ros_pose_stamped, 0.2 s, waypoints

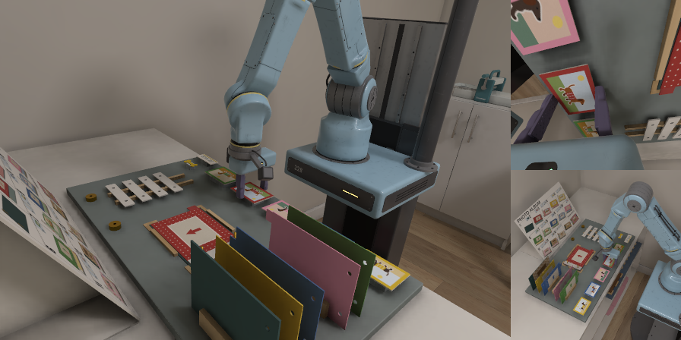R 456 29 42, 0 0 -100, 100 1 0, 59. Base. Camera 902 558 410, -61 -67 -41, -76 65 6
pose: {position: {x: 0.4556, y: 0.0287, z: 0.0422}, orientation: {x: 0.705, y: 0.709, z: 0.000, w: 0.001}}
gripper: {position: 0.0593}
base: {forward: 0.0000, left: 0.0000, turn_left: 0.000}

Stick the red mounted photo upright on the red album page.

pose: {position: {x: 0.4587, y: 0.0293, z: 0.0632}, orientation: {x: 0.705, y: 0.709, z: 0.002, w: -0.002}}
gripper: {position: 0.0556}
base: {forward: 0.0000, left: 0.0003, turn_left: 0.000}
